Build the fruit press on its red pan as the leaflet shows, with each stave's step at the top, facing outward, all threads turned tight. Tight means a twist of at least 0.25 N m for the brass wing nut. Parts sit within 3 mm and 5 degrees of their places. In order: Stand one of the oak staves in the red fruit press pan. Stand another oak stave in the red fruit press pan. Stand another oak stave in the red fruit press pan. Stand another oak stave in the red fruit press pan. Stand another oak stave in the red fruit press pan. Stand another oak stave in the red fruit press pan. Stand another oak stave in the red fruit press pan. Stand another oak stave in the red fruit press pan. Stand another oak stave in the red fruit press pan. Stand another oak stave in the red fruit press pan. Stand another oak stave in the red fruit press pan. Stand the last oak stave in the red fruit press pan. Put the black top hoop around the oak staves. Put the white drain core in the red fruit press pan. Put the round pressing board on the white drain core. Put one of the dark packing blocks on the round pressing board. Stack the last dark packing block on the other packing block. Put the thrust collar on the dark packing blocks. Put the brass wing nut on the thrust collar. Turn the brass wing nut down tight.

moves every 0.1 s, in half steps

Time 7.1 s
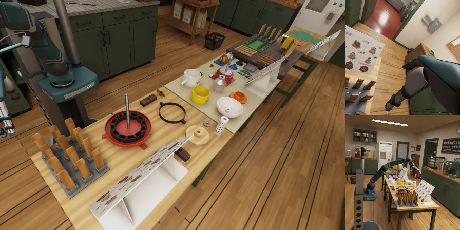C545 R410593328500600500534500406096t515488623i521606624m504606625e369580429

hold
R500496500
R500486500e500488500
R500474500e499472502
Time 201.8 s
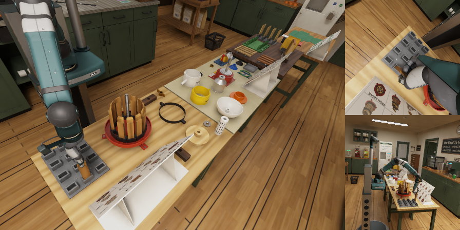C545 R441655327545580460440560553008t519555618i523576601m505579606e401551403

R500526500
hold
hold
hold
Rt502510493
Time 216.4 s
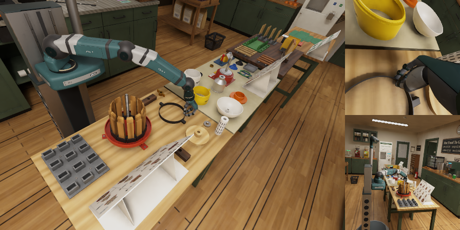C545 R549695450465594499594535499000t516539624i528551624m504553624e458603452

R499498502
R499478502
R499452502i492486492
R500414500
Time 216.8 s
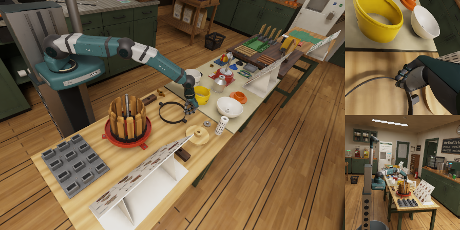C545 R549691450465594499594535499000t515539624i525551624m504555625e458600452

R500386500
R500368500t507529486i500487494m501490495
R500366500
R498366499
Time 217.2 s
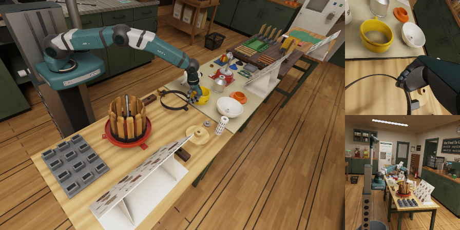C545 R550664450466594499594534499000t515539624i519553624m505555625e455585452

R498366499
R498366499
R500366500
R497368498
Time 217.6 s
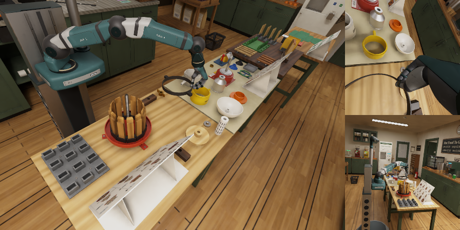C545 R550637450466594498594534499000t515539624i519553624m505555625e452577452

R490370490501504503500
R471378465503516502500
R449394436505530498500
R424428411508542498500
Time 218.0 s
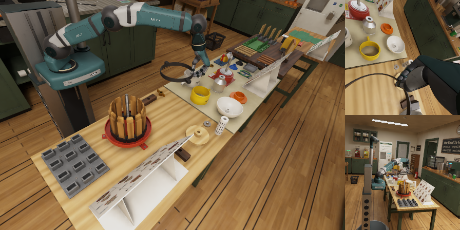C545 R543614442468594506593533487000t515539624i519553624m505555625e446567449

R410462399508548498500
R399488390510554499500
R384498377511560497500
R367502370510566494500
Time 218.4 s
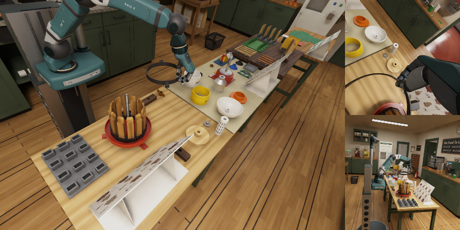C545 R521612420477594524582532453000t515539624i519553624m505554625e426545443

R356506368511570493500
R352508372511572493500
R345510376511574493500
R340518384511574493500
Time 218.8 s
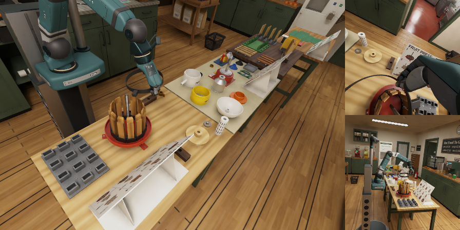C545 R492614396501593537551532420000t515539624i519553624m505555625e403533440

R342534394509572492500
R366560415508560493500
R408590443506542497500
R449596469503522499500
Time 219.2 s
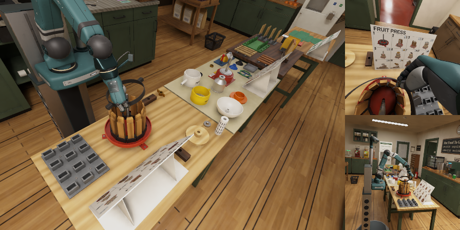C545 R470628382520590538520534408000t514539624i519552624m505555625e391530441

R477580484502508501500
R492550493
R499522497
hold
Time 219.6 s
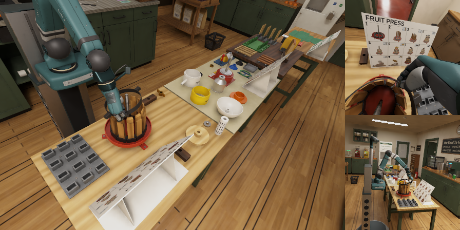C545 R468637380520590537519534408000t513539624i519552624m505556625e394531437

hold
hold
hold
hold
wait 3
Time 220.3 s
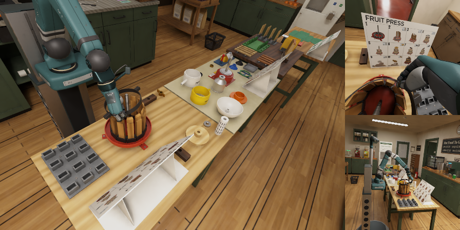C545 R468637380520590537519534408000t513539624i519552624m505556625e394531437

R504498505
hold
Rt509529486i501487495m499489495
hold
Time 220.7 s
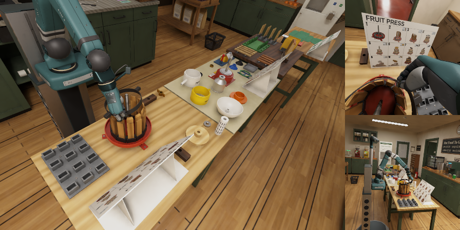C545 R468637380520590538519534408000t513539624i519552624m505556625e395531437

hold
R502508504505508498500
R501516503506514497500
R500522504506516497500t507529486m501491496
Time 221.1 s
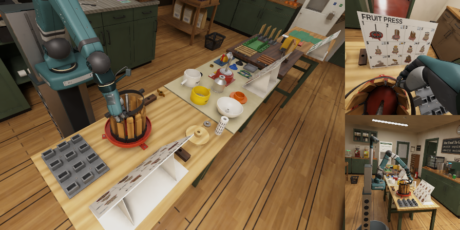C545 R468639381524589538513536408000t515539624i520552625m503555625e395531436

R500522504506516497500
R501520503506514497500
R501518503505512496500
R502516504
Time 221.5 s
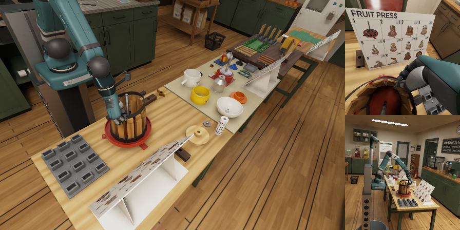C545 R468643381529588538506538408000t515539624i520552625m504555625e397532435

R504516505503502499500
R504514505
R504514505
R504514505
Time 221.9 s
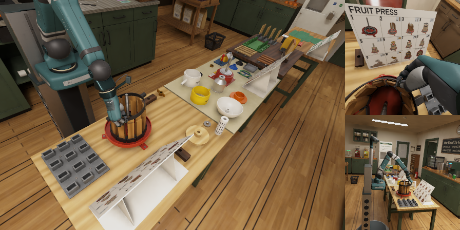C545 R468647381530588538506538408000t515539624i520552625m504555625e398533433

R504514505
R504514505
R506514506
R506510506
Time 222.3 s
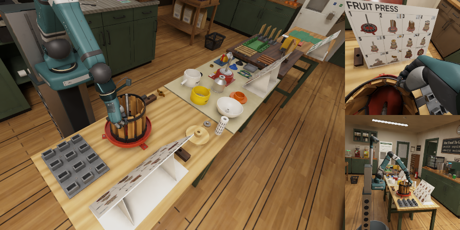C545 R468650381529588538506538408000t515540624i520553625m504555625e400534432

hold
hold
Rt505524489i500491495m501494497
Rt500501500i499507500m500507499
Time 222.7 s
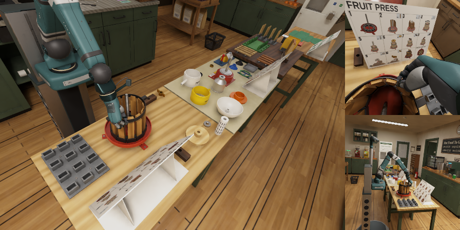C545 R468650381529588538506538408000t515540624i521553625m504555624e400534432

Rt500501500
Rt501500500i497507500m500507499
Rt501499500i498507500m500508500
Ri500505500m500504501
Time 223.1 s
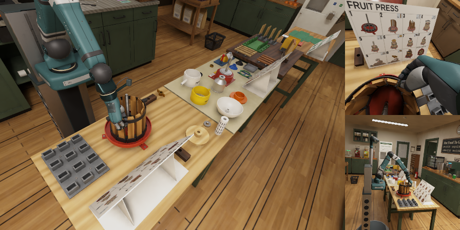C545 R469650381530587538506539408008t513541623i518563625m504565623e400534432

Ri501501500m500501501
R502502501i502498501m500498501
Ri501498500
R502502501
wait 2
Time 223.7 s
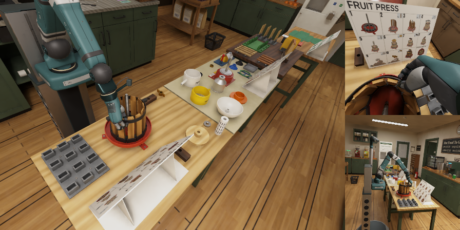C545 R469650382530587538506539408007t513541623i520562625m504564625e400534432

R501496503
R501488503
R501472503
R502458501
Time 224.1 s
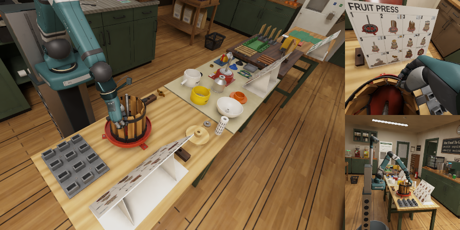C545 R469647382530587539506539408007t513541623i520562625m504564625e399533433

R502456501
R500464500
R500480500500500500500i501501500
R500492500
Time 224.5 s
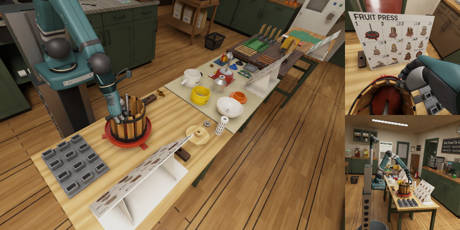C545 R469640382530587538506539408008t515540624i520562625m504564625e396532436

Ri501501501
Rm500499501
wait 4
R498500499
R498500496
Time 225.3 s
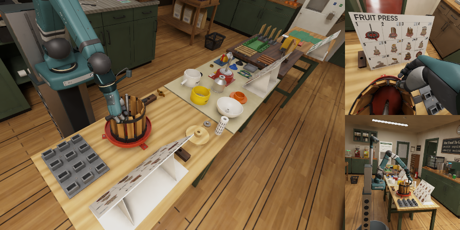C545 R469640382530587538506539408009t515540624i521563626m504563626e395532436

hold
hold
hold
B504500500
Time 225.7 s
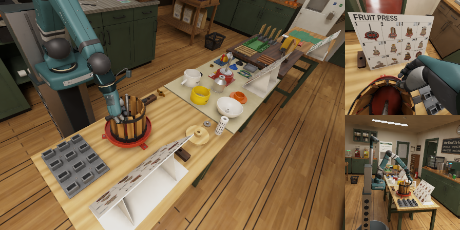C545 R469640382530587538506538408009t515540624i521563626m504563626e395532436

B516500500
B533500498
R505504496500500500500 B546499493
B552499491
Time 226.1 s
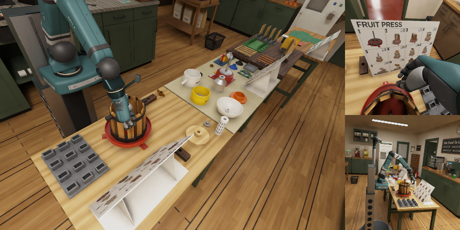C545 R480640373530587538506538408009t515540624i521563626m504563626e404531429

R500500500 B549499494
B540499495
B524499495
hold
